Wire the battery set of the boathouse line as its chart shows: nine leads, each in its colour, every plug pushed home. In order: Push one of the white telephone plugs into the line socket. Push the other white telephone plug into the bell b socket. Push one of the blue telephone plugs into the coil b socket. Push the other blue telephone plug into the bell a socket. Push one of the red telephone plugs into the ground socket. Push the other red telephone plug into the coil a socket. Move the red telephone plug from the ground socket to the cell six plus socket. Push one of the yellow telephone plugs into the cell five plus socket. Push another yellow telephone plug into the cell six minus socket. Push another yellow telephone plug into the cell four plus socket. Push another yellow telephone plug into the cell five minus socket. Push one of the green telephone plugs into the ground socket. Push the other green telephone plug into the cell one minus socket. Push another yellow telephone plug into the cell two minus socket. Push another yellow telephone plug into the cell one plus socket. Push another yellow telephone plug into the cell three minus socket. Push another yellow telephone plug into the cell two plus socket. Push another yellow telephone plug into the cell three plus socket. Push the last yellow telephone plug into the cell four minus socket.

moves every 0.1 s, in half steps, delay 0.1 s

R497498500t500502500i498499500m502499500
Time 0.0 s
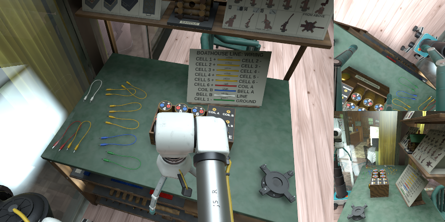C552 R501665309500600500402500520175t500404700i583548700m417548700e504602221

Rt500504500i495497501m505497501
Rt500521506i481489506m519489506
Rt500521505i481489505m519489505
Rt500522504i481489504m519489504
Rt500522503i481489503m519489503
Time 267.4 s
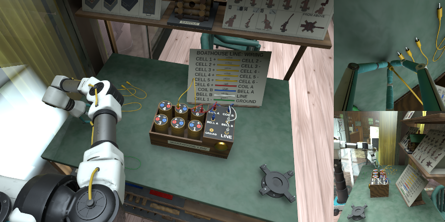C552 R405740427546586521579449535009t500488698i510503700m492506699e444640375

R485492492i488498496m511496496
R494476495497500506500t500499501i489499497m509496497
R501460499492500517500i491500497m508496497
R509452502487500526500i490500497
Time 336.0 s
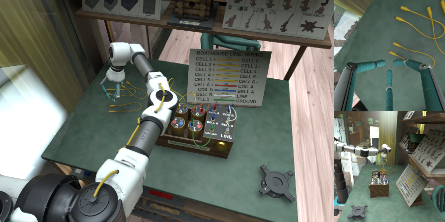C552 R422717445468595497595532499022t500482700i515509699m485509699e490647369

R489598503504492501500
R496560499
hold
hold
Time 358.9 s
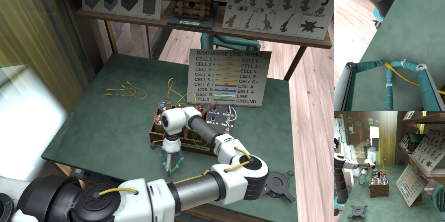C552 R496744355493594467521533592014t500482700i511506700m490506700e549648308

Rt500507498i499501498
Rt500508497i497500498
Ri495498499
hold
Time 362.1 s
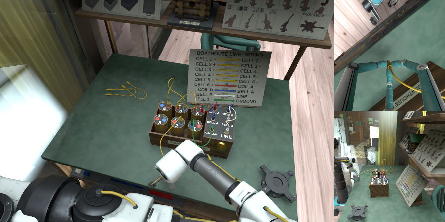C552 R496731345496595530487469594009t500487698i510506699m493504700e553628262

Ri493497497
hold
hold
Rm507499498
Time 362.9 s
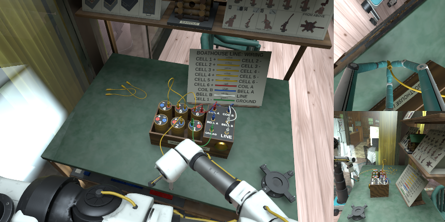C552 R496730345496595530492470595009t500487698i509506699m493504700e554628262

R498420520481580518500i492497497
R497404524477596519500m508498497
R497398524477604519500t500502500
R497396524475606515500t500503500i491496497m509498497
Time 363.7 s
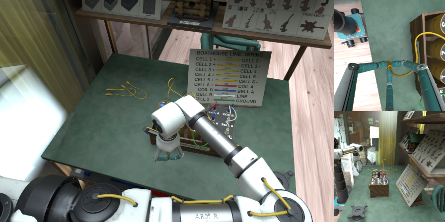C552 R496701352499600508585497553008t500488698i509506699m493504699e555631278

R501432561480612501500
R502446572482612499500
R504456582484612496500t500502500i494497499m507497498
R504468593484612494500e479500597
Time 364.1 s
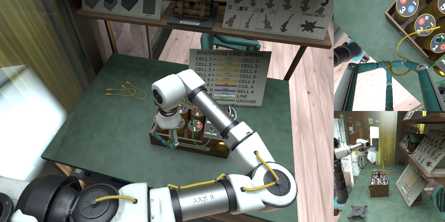C552 R497690362499600497600501492008t500488698i510505699m493503699e554632295

R506474600485612492500t500503499i493496497m507496497
R506480606485612489500t500504499i493497497
R506482606485612489500t500505499i492496497m509496497e463484597
R508484607485612487500m509495496e462472590
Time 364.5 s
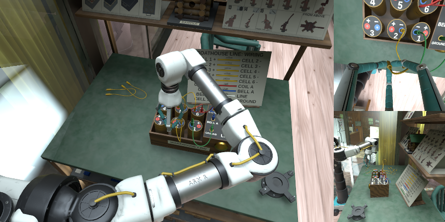C552 R499686379498599488574494434008t500487699i510505699m493503699e549632313

R515484603485610484500t500506498i491495497m510495496
R534488590485608481500
R558496567486602479500
R590506523491578483500t500504499i492496497m508496497
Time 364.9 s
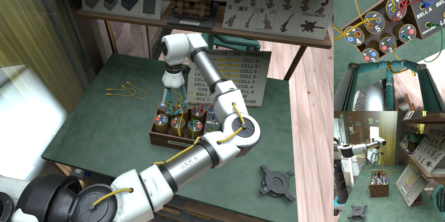C552 R502684395496598480520481404007t500488699i510505699m493503699e542628329

R614518476494548489500i493497497
R625532446t500503499i494497498m507497498
R619542441500506497500
R586554468
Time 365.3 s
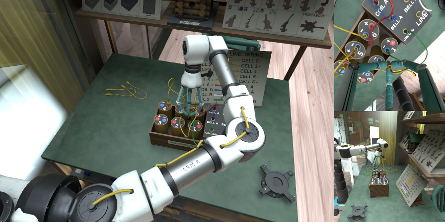C552 R521688392496597477491477403008t500488699i510505699m493503700e544628325

R550558499e509480484
R518546513e497476506
Re496480504
R497506503
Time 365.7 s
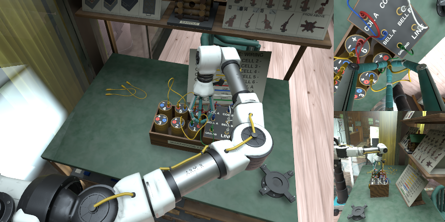C552 R530696391496597477491477403008t500488699i510505699m493503700e547627320

hold
hold
hold
R494504497510500495500t500505499i492496497m509495497
R491510495517500491500
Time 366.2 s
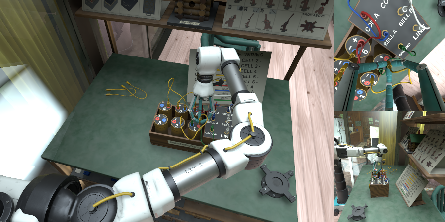C552 R530697392496597477491477403008t500488699i510505699m493503700e546626320

R493514493517500491500m509495496
R497514494t500505498i491495497
R497514497
R497514500501500499500
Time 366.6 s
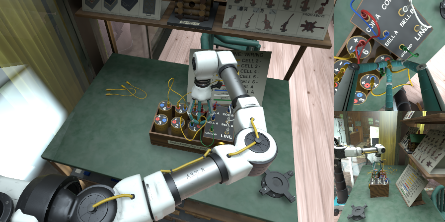C552 R530699392501599485490485402007t500488699i510505699m494503700e548627316

R499516499
R499516499
R499516499t500506498i490495496m510494496
R499516499t500507498i489494496m511494496
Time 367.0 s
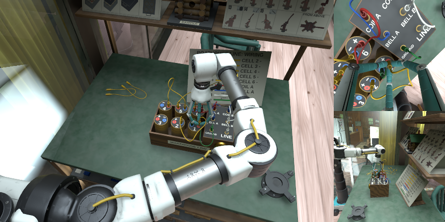C552 R530701392501599485490486402007t500488698i510505699m494503699e548628315

R499512499t500508498i488493495m512493495
hold
hold
Rt500509497i485491494m515491494
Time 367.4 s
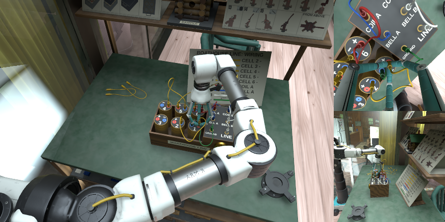C552 R530702392501599486490486401007t500489698i509506699m494504699e548628315

R500506497t500517493i476486489m524486488
R500508497t500521492i471483486m529483485
Ri471483485m529483484
R500512497t500520492i471482485
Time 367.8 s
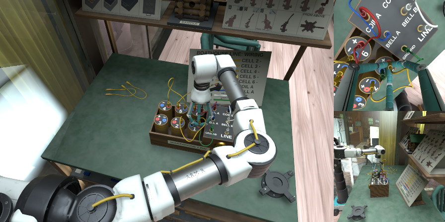C552 R530703392501599486490486401005t500490698i509506699m495504699e548628315

R500516497
R500520497
R503524497
R503526497
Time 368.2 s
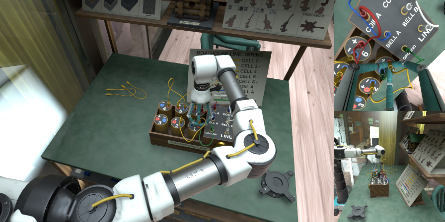C552 R530703392501599486490486401005t500491697i509507699m496504698e548628315

R503528497
hold
hold
R507514495i484482490m526487487
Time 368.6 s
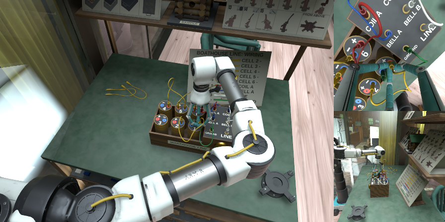C552 R529705392501599486490486401000t500493696i497507696m497500697e548629316

Rt500516494i485481490
Rt500491503i509495504m497504502
Ri507494504
R507508495t500488504i520504504m489509502
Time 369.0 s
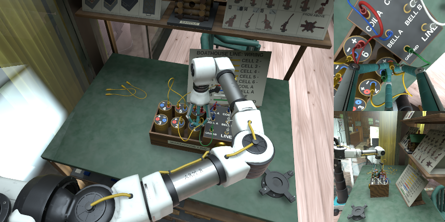C552 R529705392501599486490486401000t500493696i496508696m496500697e548629315

R507500495t500487505i520504502
R507496498t500486505i521503501
R506498497t500485505i515499500
R504500498504500498500t500486504i502498500
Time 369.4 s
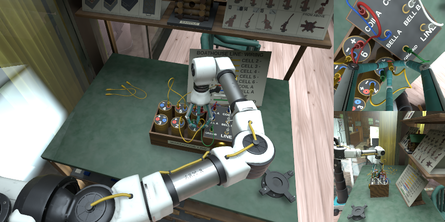C552 R530705392501599486490486401020t500488698i518512700m486509699e548629315

R501500499513500501500t500486504i494498500
R501498499521500500500t500486503i492499500
R501498499526500502500t500486503
R500498500521500500500t500486503
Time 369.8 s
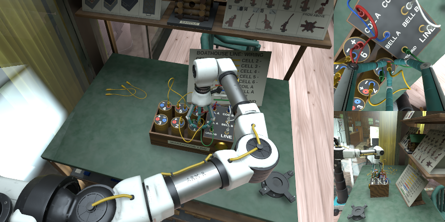C552 R530705391501600491490491401022t500485699i517510700m485509699e550629311

R499498501513500501500t500491502
R496496499t500507498
Rt500510498
Rt500508498
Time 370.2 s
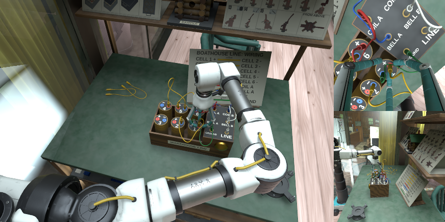C552 R531705392500600500490500400028t500474702i516509700m485509699e552629306

hold
Rt500504500i497498500m502498500
Rt500506500i495497500m504497500
Rt500506500i495497500
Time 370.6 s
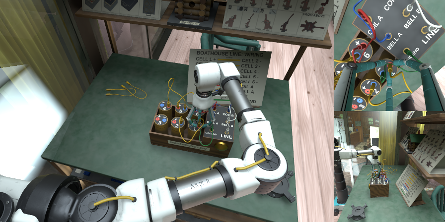C552 R531704392500600500490500400021t500483700i515509700m485509699e552629306

Rt500506500i495497500m504498500
Rt500506500i495497500m501500500
Rt500506500i499499500
Rt500502499i498499499m502499499
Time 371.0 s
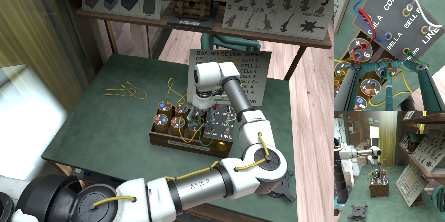C552 R531704392500600500490500400010t500491700i510506700m488506700e552629306

Rt500510496i487493495m513493496
Rt500517492i477487489m523487490
Ri478487490m521488491
Rt500516494m521488491
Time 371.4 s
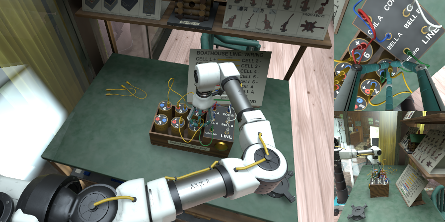C552 R531704392500600500490500400006t500494699i508505700m489506700e552629306

hold
hold
Rt500515494i479489491
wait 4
R497492497
R497488497
R496484499
R496480499t500517493i476487489m524488489
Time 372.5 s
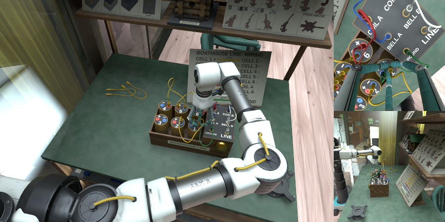C552 R531704392500600500490500400006t500494699i508504700m489505700e552629306

R496474499t500519492i474486487m527486488
R497470497t500521491i471484485m529485486
R497466497t500517493i475486488m525486489
R499464499t500514495i479489491m521488491
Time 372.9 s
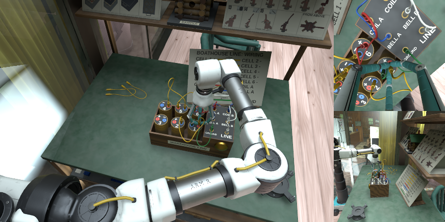C552 R531700392500600500491500400005t500495698i508504700m489506700e552628306

R497470497
hold
R496492499
hold
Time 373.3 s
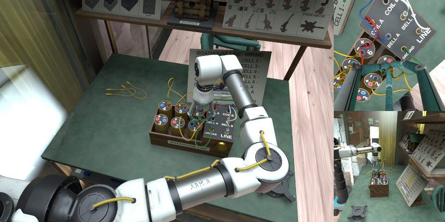C552 R531696392500600500490500400005t500495699i508504700m489506700e552627306

hold
hold
R502514504487500505500t500512495i482491492m518490492
R505526510478500510500t500510497i485492494m516491494
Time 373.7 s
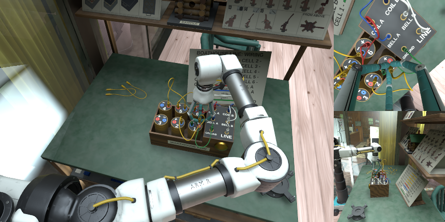C552 R531696392500600500490500400005t500495699i508504700m489506700e552627306

R503530511478500510500t500509497i486493494m514492495
R500524506t500508497i487493495m513493495
R497514497496500502500t500507497i488494495m512494495
R497510494i489494496m512494496
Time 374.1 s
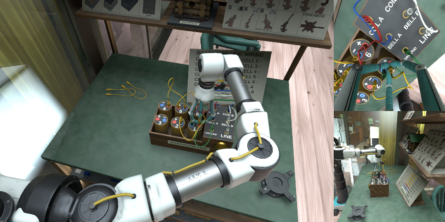C552 R531701393495599489491489401006t500494699i509504700m489506700e549629313

R499510499t500507498i489495496m511494496
R497512500t500506498
R499508499i489495496
Rm510494496
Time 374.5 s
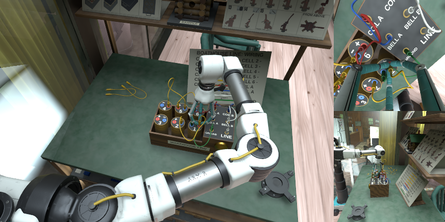C552 R531703393495599489491489401006t500494699i509504700m489506700e549629313

Rt500507498m511493496
Rt500508497i487494495m512493495
Rt500509497i486493494m513492495
hold
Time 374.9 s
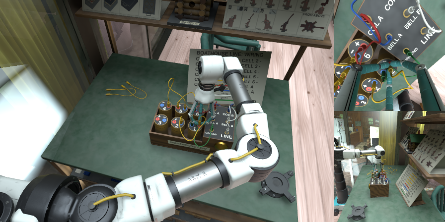C552 R531703393495599489491489401006t500494699i509504700m489506700e549629313

R497498497t500508497i487494495m512493495
R497494497i488494495
R497488497t500507498m512493496e501490499
R497482497t500506498i490496496m510494497
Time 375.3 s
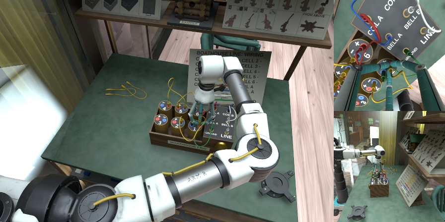C552 R531702393495599489491489401006t500494699i509504700m489506700e549629313

R497476497t500505498i492496497m508495497
R496474499
R496478499
hold
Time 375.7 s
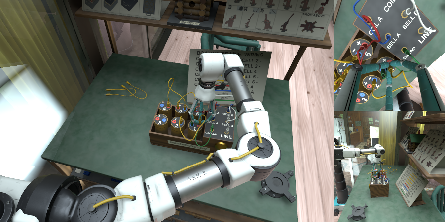C552 R531699393495599489491489401007t500494699i509504700m489506700e549627313

hold
hold
hold
R496508496504500496500i490496496m509495496
R493518493507500490500t500506498m510495496
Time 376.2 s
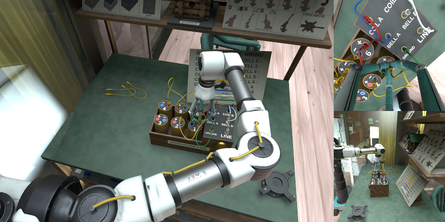C552 R531698393495599489491489401007t500494699i509504700m489506700e549627313

R491522492507500490500
R493518493
R494512497
R499512499
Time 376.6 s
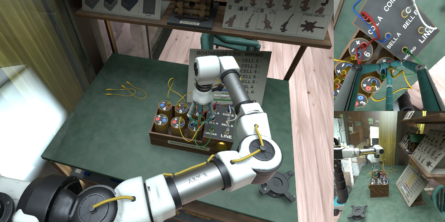C552 R530702393500600492490493401007t500494699i509504700m489507700e550628311

R499510499
R497512497
Rt500507498i489495496m511494496
Ri487494496m512493496
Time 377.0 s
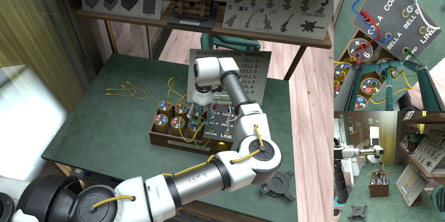C552 R531703393500600493490493401006t500494699i509504700m489507699e550628311

Rt500509497i486493495m513492495
hold
hold
hold
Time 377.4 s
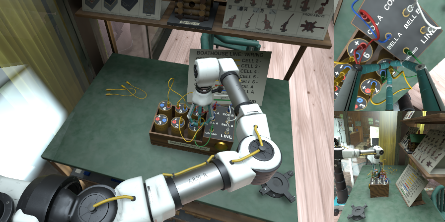C552 R531704393500600493490493401006t500494699i509503700m489506699e550628311

R497500497t500507497i488495495m511493496
R497498497t500500499i494498498m506496498
R498494496504500501500t500493500i501502499m500500499
R497492494508500500500t500492501i504504500m498501500
R497490492511500499500t500493501
R495490493511500499500i502503500m498501500
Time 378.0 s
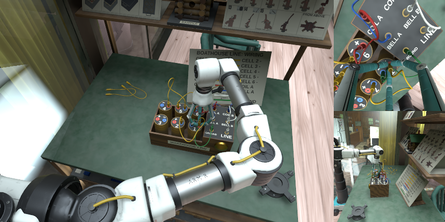C552 R531703393500600494490494401013t500488699i511505699m488507699e550628310

R497492494508500500500t500499500m499501500
hold
hold
R496498499i500499500
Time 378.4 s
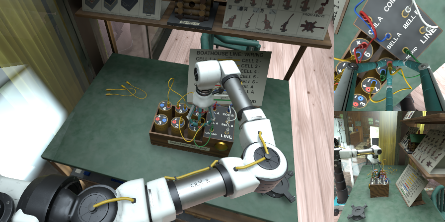C552 R531702392500600500490500400018t500485700i513508699m487508699e552628306

Rm500499500
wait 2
Rt500503500i498499500m502499500
Rt500505500i496498500m504498500
Rt500505500i496498500m504498500
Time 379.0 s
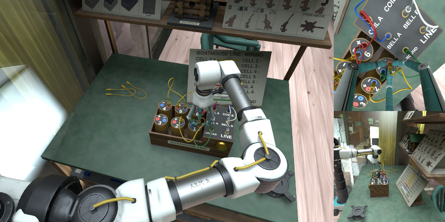C552 R530702392500600500490500400015t500487700i512507699m488507699e552628306

Rt500505500i496498500m504498500
Rt500505500i500501500m499500500
Rt500502499i497499499m502499499
R497498497t500510496i486492495m514492495
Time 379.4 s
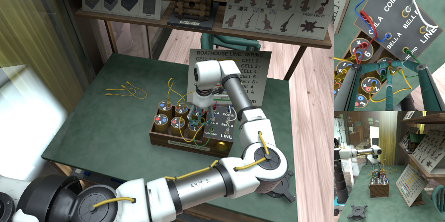C552 R530702392500600500490500400010t500492700i511507700m489507700e552628306

Rt500518492i475485489m525485489
Rt500523490i469482485m531482485
hold
Ri470484485
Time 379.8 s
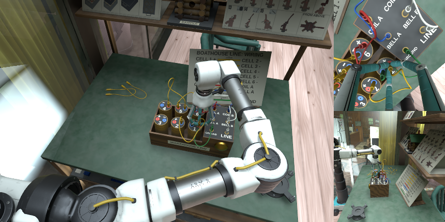C552 R530702392500600500490500400005t500494698i509504699m491505699e552628306

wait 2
R499498499
R499502499
R499506499
R499510499
R499514499
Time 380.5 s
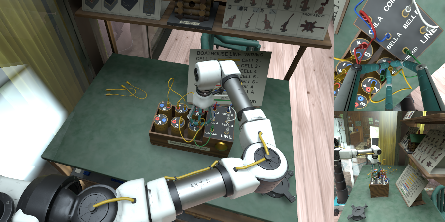C552 R531703392500600500490500400005t500494698i509504699m491505699e552628306

R500518497500500500500
R500522497
R500524497
R500526497
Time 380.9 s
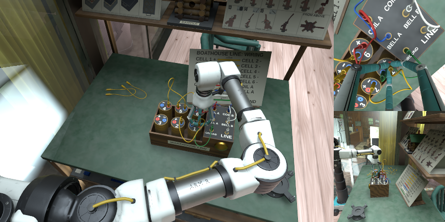C552 R531703392500600500490500400005t500494698i509504699m491505699e552629306

hold
R500518497
hold
hold
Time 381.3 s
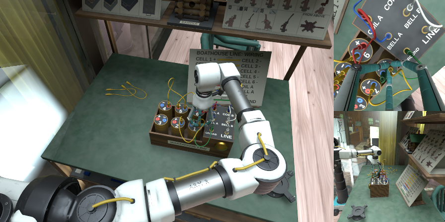C552 R531705392500600500490500400005t500494698i509504699m491505699e552629306

R501508496t500517493i475486488m526486488
R501498496t500500498i492496495m509495495
R501496496t500481501i512508500m489507500
Rt500475502i519512501m482512501
Rt500477502i521514502m480513501
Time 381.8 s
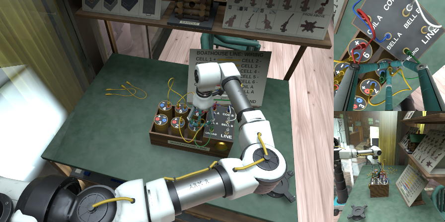C552 R531705392500600500490500400011t500489697i510505698m489505698e552629306

R494492497t500490501i511507501m489507501
R494476497t500498500i506503500m497501500
R496454499501500499500t500501500m501499500
R497436497
